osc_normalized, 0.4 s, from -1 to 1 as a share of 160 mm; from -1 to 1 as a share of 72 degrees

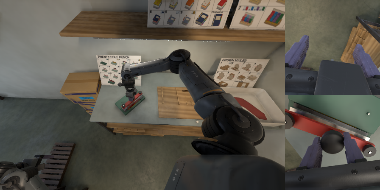R 507 -341 126, 1 0 -100, 38 -92 1, 45. L 604 302 151, 0 0 -100, 58 -82 0, 94. Base. Camera 200 -57 812, 31 -44 -85, -82 -57 0

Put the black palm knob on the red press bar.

[0.001, 0.002, 0.001, -0.002, -0.002, -0.708, 0.18, 0.000, 0.000, 0.000, 0.000, 0.000, 0.000, -1.00, 0.000, 0.000, 0.000]
